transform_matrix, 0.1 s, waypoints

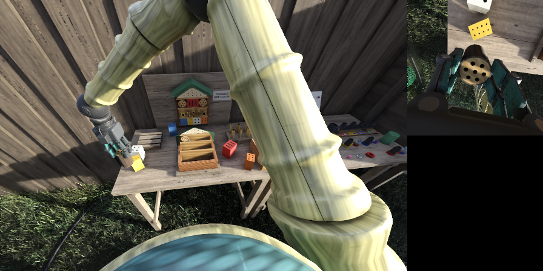R 622 225 206, -1 0 -100, -29 -96 0, 50. Base. Camera 130 -22 669, 72 -20 -67, -27 -96 0
matrix: 0.957 -0.290 -0.010 0.622 -0.290 -0.957 0.004 0.225 -0.011 -0.001 -1.000 0.206; gripper: 0.050
base: 0.000 0.000 0.000

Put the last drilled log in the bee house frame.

matrix: 0.947 -0.320 -0.010 0.635 -0.320 -0.947 -0.005 0.173 -0.008 0.008 -1.000 0.208; gripper: 0.036
